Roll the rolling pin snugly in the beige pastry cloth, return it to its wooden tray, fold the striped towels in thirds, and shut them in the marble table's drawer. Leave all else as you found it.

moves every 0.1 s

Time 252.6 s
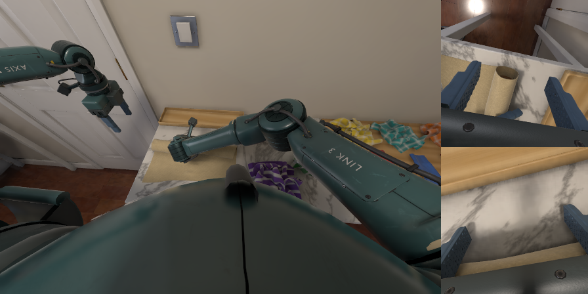C554 R473630359507564576600500491110e532555304 L411597348500600500508500600076e376526283 E506554

R499498493
R499497491
R500497492
R500497492
R500497492
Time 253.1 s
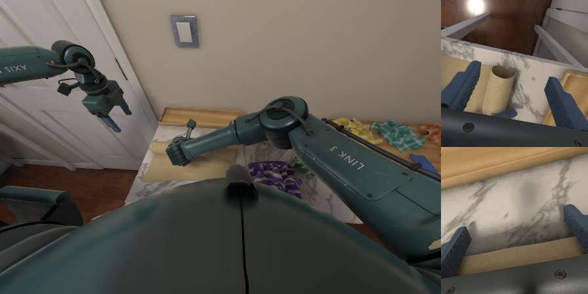C554 R472629355506564576600500492110e532554305 L411597348500600500508500600076e376526283 E506554

R500497491
R499497491
R499497492
R499497492
R500497491
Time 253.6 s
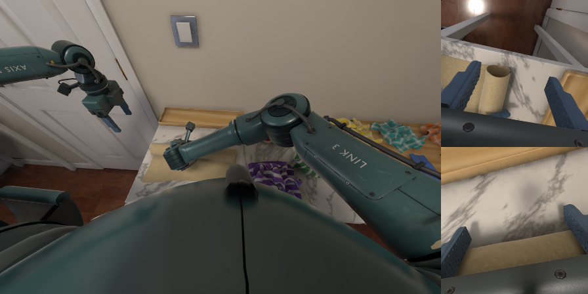C554 R472627350506564576600500491110e532553305 L411597348500600500508500600076e376526283 E506554

R500497491
R500497492e502502500
R499497492
R500498491
R499497492
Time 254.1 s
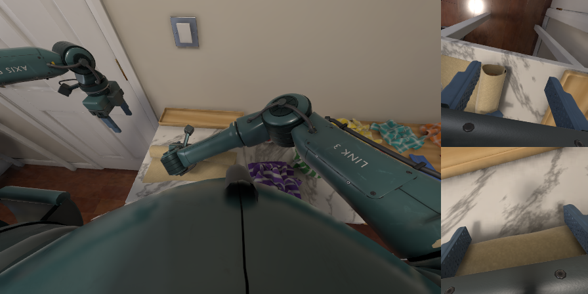C554 R472626346506564576600500491110e533553305 L411598348500600500508500600076e376526283 E506554

R499497492
R499497491
R499497491
R499497492
R500497492
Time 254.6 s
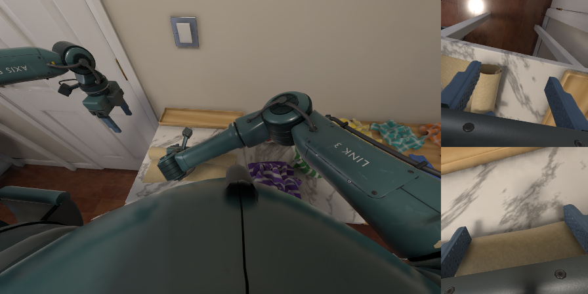C554 R471624341506564576600500491110e533552305 L411598348500600500508500600076e376526283 E506554

R500498492
R500499495
hold
hold
R500496504
